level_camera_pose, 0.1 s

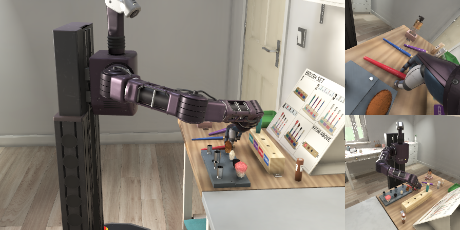R 215 624 1481, -22 97 -3, -14 0 99, 15, tips 12 20 105, 12 59 105, 5 36 62, -8 34 55, -18 33 50. Base. Camera 637, 0 32 95, 100 -1 0
R554656620478597497486500599015t500500500i500500500m500500500r500500500l500500500 B500500500

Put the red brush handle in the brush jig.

R554656620477597497486500599007t501506500i500495500r500500499l501500499
